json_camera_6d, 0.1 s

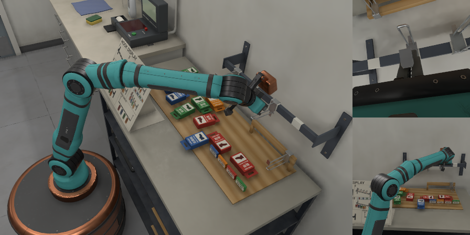R 330 -41 1119, 66 22 72, -48 -62 63, 4. Base. Camera 1031, 3 -73 -69
{"arm": {"position": [0.330, -0.041, 1.119], "rotation": [-0.582, 0.756, 0.299, -0.479, -0.616, 0.625], "gripper": 0.004}, "base": [0.000, 0.000, 0.000]}

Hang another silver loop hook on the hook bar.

{"arm": {"position": [0.330, -0.041, 1.120], "rotation": [-0.582, 0.757, 0.298, -0.480, -0.615, 0.625], "gripper": 0.032}, "base": [0.000, 0.000, 0.000]}
